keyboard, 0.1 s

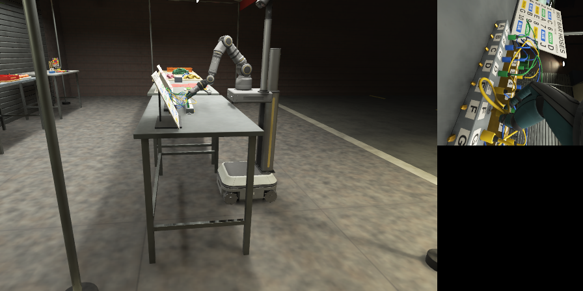R -227 311 2108, -62 71 33, -54 -9 -83, 3, tips 12 28 104, 14 49 106, 6 38 52. Base. Camera 1203, 1 31 95, 100 -2 0

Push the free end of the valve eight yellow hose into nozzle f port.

> f2 x3
